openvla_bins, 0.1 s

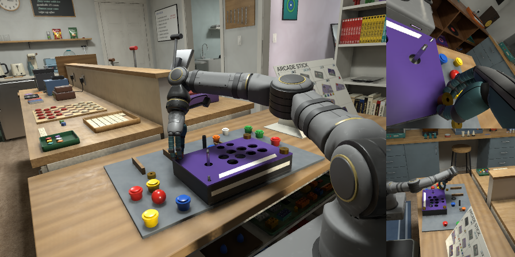R -38 69 683, 7 95 30, -26 31 -91, 20, tips 13 23 104, 20 55 105, 5 56 105. Base. Camera 358, -6 -95 -31

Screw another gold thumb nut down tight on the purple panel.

128 128 128 130 152 136 12 128 128 128 128 127 128 128 127 128 128 128 128
